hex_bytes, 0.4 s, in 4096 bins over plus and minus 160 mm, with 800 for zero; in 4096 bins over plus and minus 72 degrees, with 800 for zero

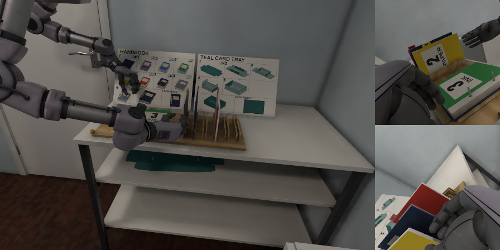R -20 363 721, 20 4 98, 95 23 -20, 17, tips 15 31 125, 22 63 125, 5 63 126, -12 63 122, -32 63 109. L -261 386 1015, 20 90 -39, -90 33 28, 30, tips 15 -24 124, 22 -69 126, 5 -69 125, -11 -40 66, -27 -38 60. Base. Camera 491, 2 48 88, 100 -5 0

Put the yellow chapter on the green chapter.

8B189D81E81F82B6D8D3C800800800800800800800800800800800800800800800800800800800800800AFF800800800800800800800800800800800800800800800800800800
